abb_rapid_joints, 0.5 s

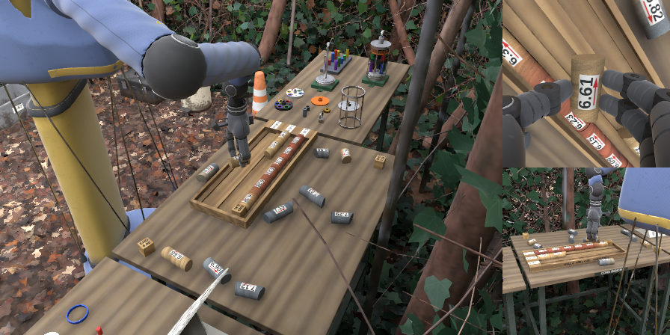R joints 78 51 -109 124 -70 -22 50, 531 -262 116, 0 0 -100, -34 94 0, 28, tips 0 -26 176, 15 25 178, -15 25 178. Torso joints 865. Base. Camera 605 -1410 953, -3 79 -61, 100 1 -4
MoveAbsJ [78.3,51.2,-109.2,123.7,-69.9,-21.8,50.0], vmax, fine, tool0;
g_MoveTo 28.4;
Set_thumb [0.0,-25.8,175.5];
Set_index [15.2,25.2,177.5];
Set_middle [-15.2,24.9,177.6];
Set_torso [865.3];
Set_base [0.0,0.0,0.0];

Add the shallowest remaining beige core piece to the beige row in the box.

MoveAbsJ [78.5,39.6,-109.8,114.4,-68.4,-19.7,13.6], vmax, fine, tool0;
g_MoveTo 13.4;
Set_thumb [0.0,-0.6,164.5];
Set_index [15.2,4.3,170.4];
Set_middle [-15.2,4.0,170.5];
